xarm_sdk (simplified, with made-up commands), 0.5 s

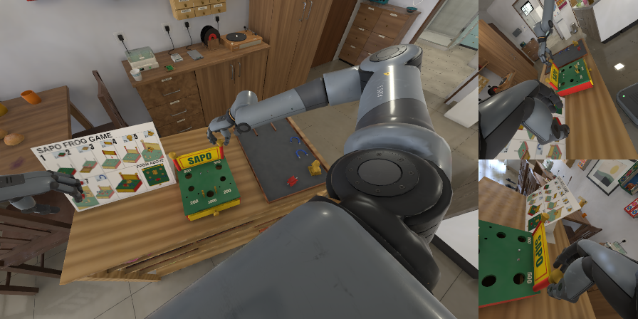R 566 -239 1052, 0 0 -100, 75 66 0, 33, tips 17 22 124, 26 71 125, 6 72 125, -13 40 66. L 515 256 1157, -2 0 -100, -17 98 0, 35, tips 17 -21 123, 26 -72 125, 6 -73 124, -15 -73 121. Base. Head -33 54. Camera 111 -40 1599, 49 -32 -81, -55 -84 0
right.set_servo_cartesian([566.0, -239.2, 1052.2, 179.8, 0.1, 131.4])
right.set_gripper_position(296)
right.move_thumb(16.9, 21.6, 123.9)
right.move_index(25.7, 71.5, 125.0)
right.move_middle(5.6, 71.6, 124.7)
right.move_ring(-13.1, 40.4, 66.4)
left.set_servo_cartesian([514.5, 255.9, 1157.4, -180.0, -1.0, -170.0])
left.set_gripper_position(308)
left.move_thumb(17.3, -21.3, 123.1)
left.move_index(25.8, -72.5, 124.8)
left.move_middle(5.6, -72.7, 124.3)
left.move_ring(-14.9, -72.6, 121.0)
base.move(0.0, 0.0, 0.0)
head.move(-33.2, 54.2)

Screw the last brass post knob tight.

right.set_servo_cartesian([566.3, -239.5, 1052.5, 180.0, 0.4, 166.5])
right.move_thumb(16.6, 21.8, 123.9)
right.move_index(25.3, 71.6, 125.0)
right.move_middle(5.6, 71.7, 124.7)
right.move_ring(-13.3, 40.6, 65.9)
left.set_servo_cartesian([514.6, 256.1, 1157.3, -180.0, -1.0, -170.0])
left.move_thumb(17.4, -21.1, 123.1)
left.move_index(25.9, -72.0, 124.8)
left.move_middle(5.6, -73.0, 124.3)
left.move_ring(-14.9, -72.3, 121.2)
head.move(-33.1, 54.1)
